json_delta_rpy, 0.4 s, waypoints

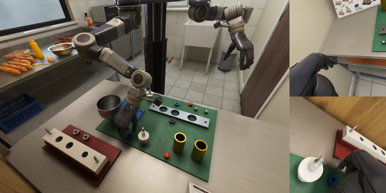R 550 -341 853, 0 0 -100, 54 -84 0, 22, tips 15 21 125, 15 73 126, 6 44 74, -10 40 66, -22 39 60. L 403 249 1012, 0 0 -100, -100 0 0, 96, tips 15 12 123, 21 -106 124, 4 -106 125, -13 -107 122, -28 -104 102. Base. Camera 898 -341 1321, -76 17 -63, 26 96 -6

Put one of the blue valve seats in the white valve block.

{"right": {"position": {"x": -0.8, "y": 0.0, "z": -8.3}, "rotation": {"roll": 0.0, "pitch": 0.0, "yaw": 0.1}, "thumb": {"thumb_x": 0.1, "thumb_y": 0.0, "thumb_z": 0.4}, "index": {"index_x": -0.4, "index_y": -0.5, "index_z": -0.1}, "middle": {"middle_x": -0.1, "middle_y": 0.0, "middle_z": 0.3}, "ring": {"ring_x": -0.3, "ring_y": -0.2, "ring_z": 0.0}, "little": {"little_x": 0.4, "little_y": 0.7, "little_z": -0.4}}, "left": {"position": {"x": -0.1, "y": 0.2, "z": -0.1}}}
